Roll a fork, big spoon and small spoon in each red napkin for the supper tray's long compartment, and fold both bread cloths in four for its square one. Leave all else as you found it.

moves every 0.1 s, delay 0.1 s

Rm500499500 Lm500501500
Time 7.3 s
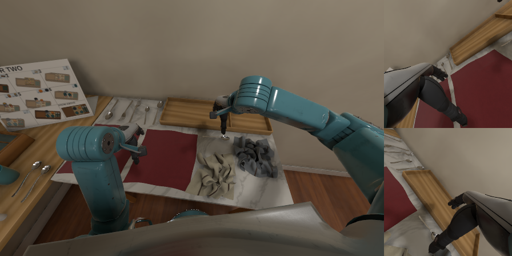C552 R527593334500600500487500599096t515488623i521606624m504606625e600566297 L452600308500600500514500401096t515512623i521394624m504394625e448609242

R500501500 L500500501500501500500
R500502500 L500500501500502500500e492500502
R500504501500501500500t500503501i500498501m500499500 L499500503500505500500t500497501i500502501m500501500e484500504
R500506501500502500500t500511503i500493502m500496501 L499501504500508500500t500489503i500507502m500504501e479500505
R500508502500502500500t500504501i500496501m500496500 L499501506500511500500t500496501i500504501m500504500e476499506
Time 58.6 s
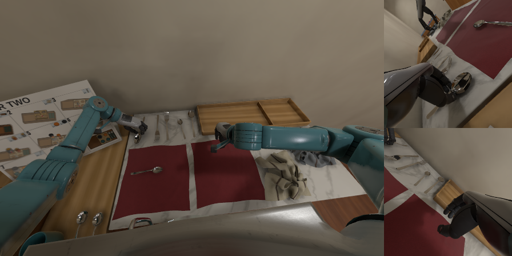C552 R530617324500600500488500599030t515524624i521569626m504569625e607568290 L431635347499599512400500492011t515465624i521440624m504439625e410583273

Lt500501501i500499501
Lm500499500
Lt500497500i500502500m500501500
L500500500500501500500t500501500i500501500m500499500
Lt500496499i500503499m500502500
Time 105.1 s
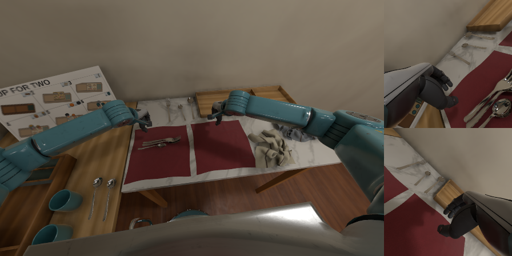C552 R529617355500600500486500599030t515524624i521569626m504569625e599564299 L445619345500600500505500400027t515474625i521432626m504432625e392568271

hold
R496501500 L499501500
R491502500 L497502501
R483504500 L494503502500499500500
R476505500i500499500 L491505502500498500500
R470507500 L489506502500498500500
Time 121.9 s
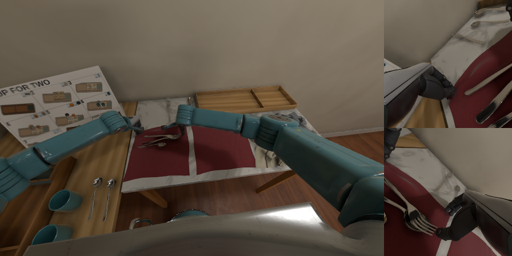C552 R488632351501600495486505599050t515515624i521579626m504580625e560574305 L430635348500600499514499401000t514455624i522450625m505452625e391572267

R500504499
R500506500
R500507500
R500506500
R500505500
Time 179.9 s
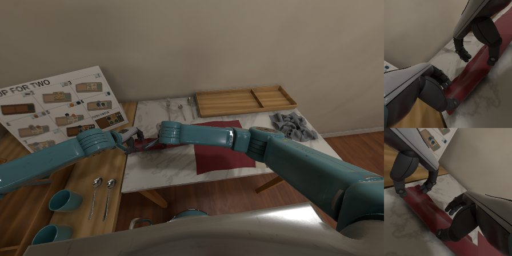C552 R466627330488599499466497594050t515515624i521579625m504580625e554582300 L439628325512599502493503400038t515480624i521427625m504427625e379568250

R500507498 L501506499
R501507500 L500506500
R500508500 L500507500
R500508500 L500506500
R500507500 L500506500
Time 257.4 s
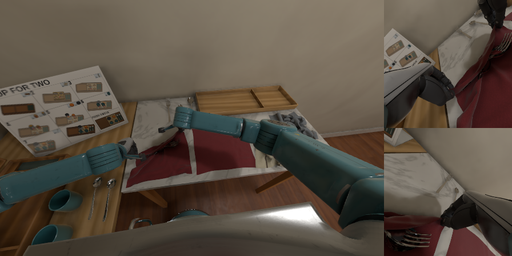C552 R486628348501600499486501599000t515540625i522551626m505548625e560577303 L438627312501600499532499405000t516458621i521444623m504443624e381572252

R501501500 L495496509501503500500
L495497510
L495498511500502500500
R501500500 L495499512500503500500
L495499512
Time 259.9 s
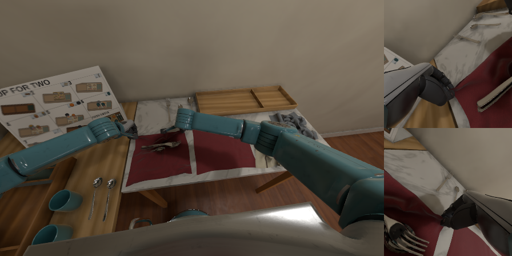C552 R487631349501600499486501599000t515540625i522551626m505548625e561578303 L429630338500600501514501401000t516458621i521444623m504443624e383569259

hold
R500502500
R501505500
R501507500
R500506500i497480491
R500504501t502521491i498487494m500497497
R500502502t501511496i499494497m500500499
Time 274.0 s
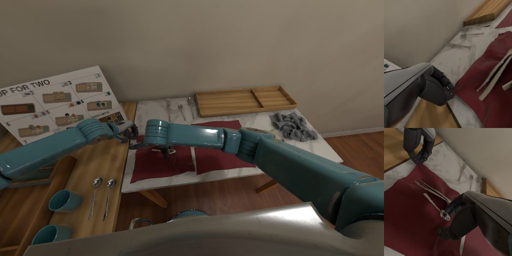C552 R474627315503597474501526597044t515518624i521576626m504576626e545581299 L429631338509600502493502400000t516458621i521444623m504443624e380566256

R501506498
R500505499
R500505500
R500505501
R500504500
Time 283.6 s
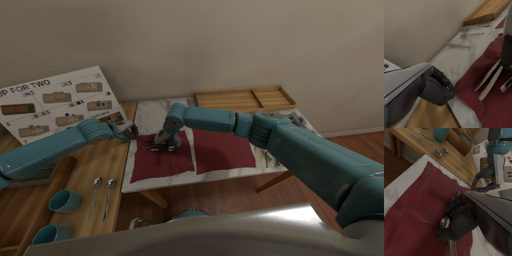C552 R474632323525597497404525510048t515515624i521578626m504579625e554572306 L429631338509600502493502400000t516458621i521444623m504443624e380566256

R502500500
R504501499
R505501499
R505500498
R505500497500501500500
R505500496500502500500
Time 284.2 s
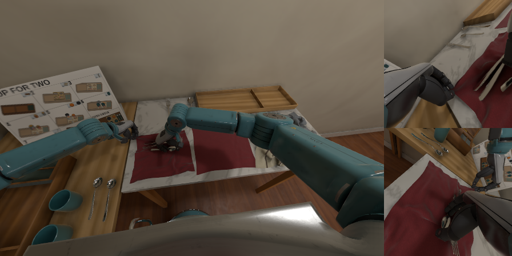C552 R476633322524597497404525510048t515515624i521578626m504579625e557573306 L429631338509600502493502400000t516458621i521444623m504443624e380566256

R506500495500504500500m500499500
R507500494500505500500
R507500493500504500500
R507501493500504499500
R506501493500504499500
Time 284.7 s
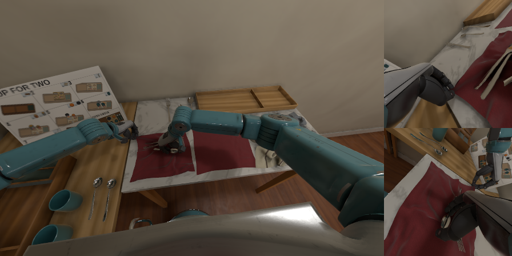C552 R479632319524597496404524517048t515515624i521578626m504579625e561574305 L429631338509600502493502400000t516458621i521444623m504443624e380566256

R507501493500503500500
R507501494500502500500
R507500494500502500500
R507501495499502499500
R508501496499503499500
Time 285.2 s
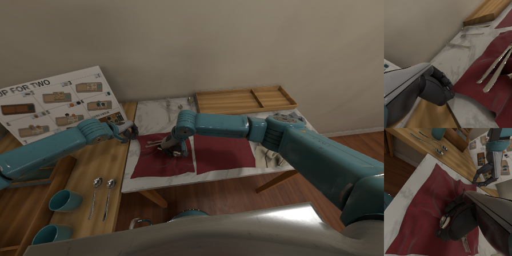C552 R482632316524597495405524522048t515515624i521578626m504579625e565575305 L429631338509600502493502400000t516458621i521444623m504443624e380566256

R508501496m500498500
R508501497
hold
R502501499
hold
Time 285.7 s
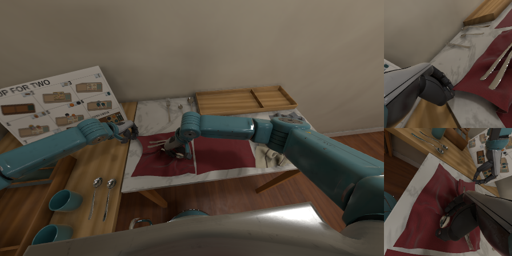C552 R486632314524597494406525524048t515515624i521578626m504579625e568575304 L429631338509600502493502400000t516458621i521445623m504443624e380566256

Rm500498500
hold
hold
R501501500500500500500
hold
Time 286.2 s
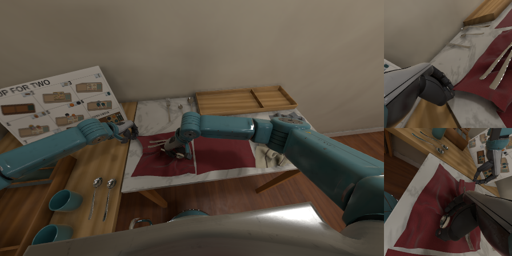C552 R486632314524597494406525524048t515515624i521578626m504578625e569575304 L429631338509600502493503400000t516458621i521445623m504443624e380566256

hold
hold
hold
hold
L498500501
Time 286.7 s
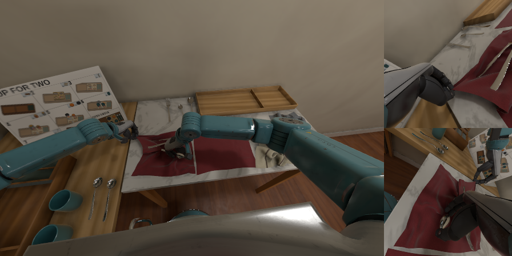C552 R486632314524597494406525524048t515515624i521578626m504578625e569575304 L429631338509600502493503400000t516458621i521445623m504443624e380566256

Rm500500501 L496501502t500494499i499505499m500502500
L495501502t501494498
L495501502t501493498
R500501500 L494500503t501492497i500507498m500502499
L494500503
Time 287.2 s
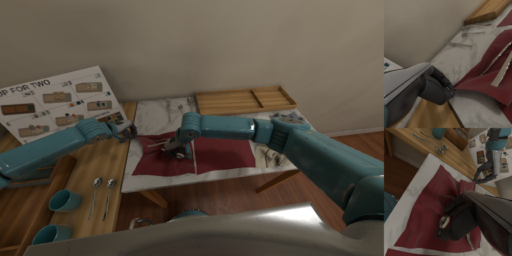C552 R486632314524597494406524524048t515515624i521578626m504578626e569575304 L427632339509600502493502400000t516457622i521445624m504445624e380566256

L494501503t500489496i499510496m500503499
L494501503t501486494i499512495m501503499
L494500503t501483492i499514494m501504498
L494501502t502487494i499512495m500502499
Rm500500499 L494501502t502484493i499515494m500503499
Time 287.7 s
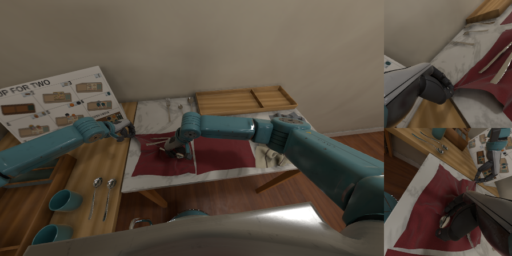C552 R486632314524597494406524524048t515515624i521578626m504578626e569575304 L424632340509600502493502400000t515452620i522444625m505448622e380565256

L495501502t503484492i498518492m500504498
L496500502t504481490i498520490m500506498
L497500502t505479489i498521490m500507497
Rm500498500
Rm500497500
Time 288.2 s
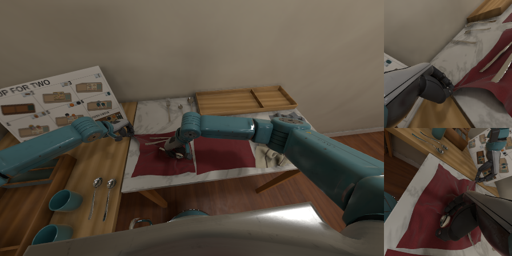C552 R486632314523597494406524524049t515515624i521578626m504580625e569575304 L422632341509600502493502400000t514450620i522445625m504449623e379565256

Lt505480489i498522489m501507497
Rm500496500
Li498522489
Rm500496500 Lt505480489
Rm500496500
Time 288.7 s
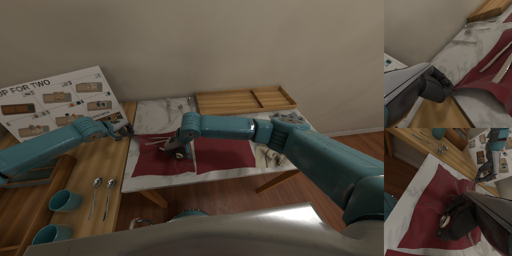C552 R486632314523597494406524524049t515515624i521578626m504580625e569575304 L422632341509600502493502400000t514449620i522445625m503449623e379565256

Rm500495500
Lm501507497
hold
hold
hold
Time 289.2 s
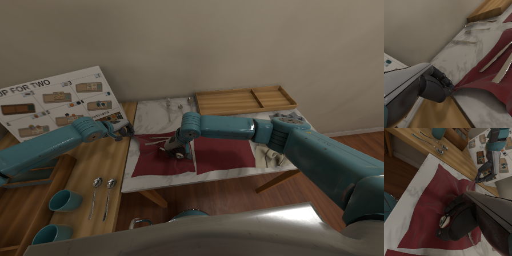C552 R486632314523597494406524524048t515515624i521578626m504579625e569575304 L422632341509600502493502400000t515449620i523445625m504450623e379565256

Rm501496500 L497500501i497523489
L496500501
L495500502500500500500t504479489i497523489
L495500502t505479488m501507496
Rm500495499 L495499502
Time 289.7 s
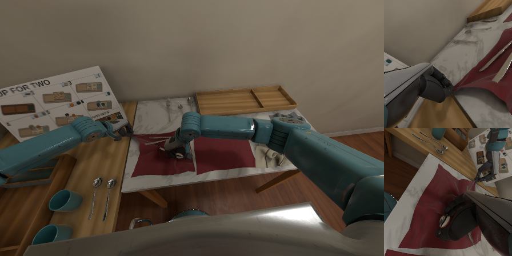C552 R485632314523597494406524524048t515515624i521578626m505579626e569575304 L421632341509600502493502400000t514449620i521445626m504450623e379565256

L495499502
L495499503
Rm500494499 L494500503
L494500502
Rm500494499 L495500502
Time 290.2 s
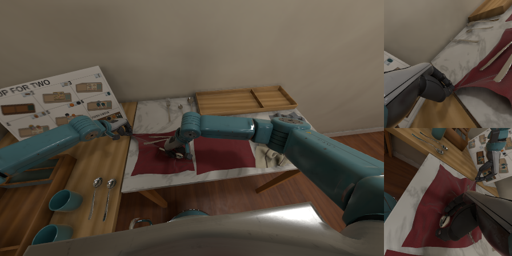C552 R485632314523597494406524524049t515515624i521578626m504580626e569575304 L420632342509600502493502400000t514449620i522445626m504450623e379564256

Rm500493499 L495500502
L495500502
hold
L496499501
hold
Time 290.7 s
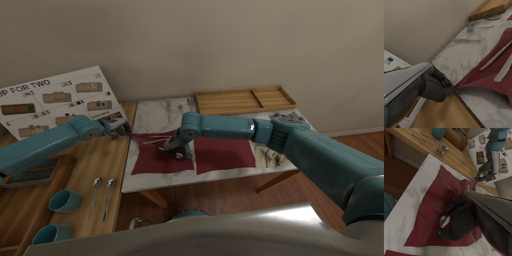C552 R485632314523597494406524524049t515515624i521578626m504580626e569575304 L419632342509600502493502400000t514449620i522445626m504450623e379564256

Rm500492498
Rm500491498
hold
hold
Rm500491498
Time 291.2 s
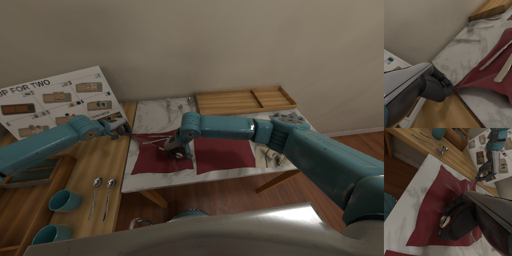C552 R485632314523597494406524524049t515515624i521578626m504580625e569575304 L418632342509600502493502400000t514449620i522445626m504450623e379564256

hold
Rm501490498
Rm501490498
hold
hold
hold
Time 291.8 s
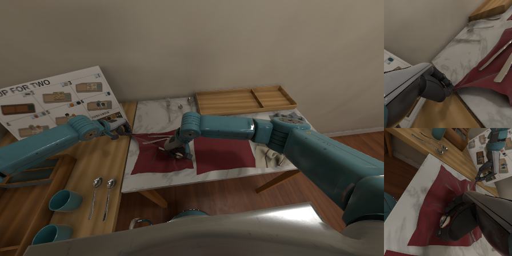C552 R485632314523597494406524524048t515515624i521578626m504579625e569575304 L418632342509600502493502400000t514449620i522445626m504450623e379564256

Rm500490498
hold
hold
Rm501489498
hold
hold
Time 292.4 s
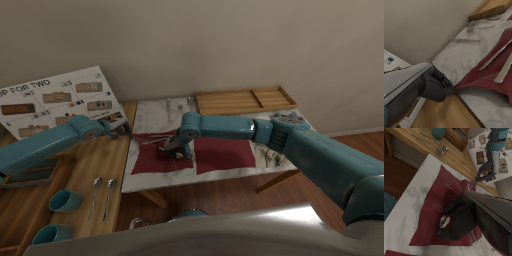C552 R485632314523597494406524524048t515515624i521578626m504579625e569575304 L418632342509600502493502400000t514449620i522445626m504450623e379564256

hold
hold
hold
hold
hold
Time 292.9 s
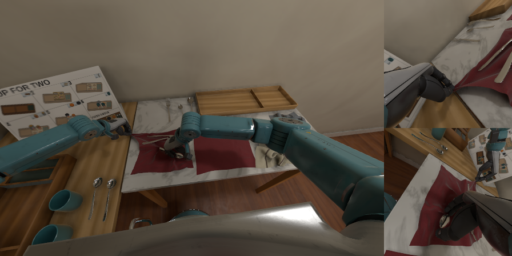C552 R485632314523597494406524524048t515515624i521578626m504578625e569575304 L418632342509600502493502400000t514449620i522445626m504450623e379564256

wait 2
R503502499500502499500
R504502498500504499500
R505502498
R506502498m500490498
R506502498
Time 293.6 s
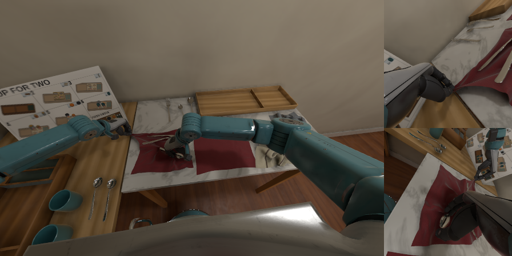C552 R486632314523597494407524527048t515515624i521578626m504579625e569576304 L418632342509600502493502400000t514449620i522445626m504450623e379564256

R506502498
R507502498
R507502497
R506502497
R506502498
